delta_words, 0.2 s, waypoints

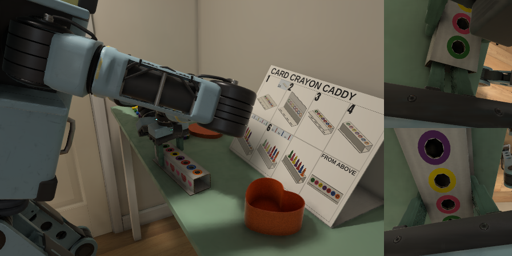R -76 479 823, 1 100 2, -82 2 -57, 55. L -100 481 860, 32 71 -63, -81 -14 -57, 10. Base. Camera 500, -1 42 91, 100 2 0

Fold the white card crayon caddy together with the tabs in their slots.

R left 2 down 6 near 2 tipaway 0 open 15 L down 6 away 1 tipleft 1 open 1 B500500500
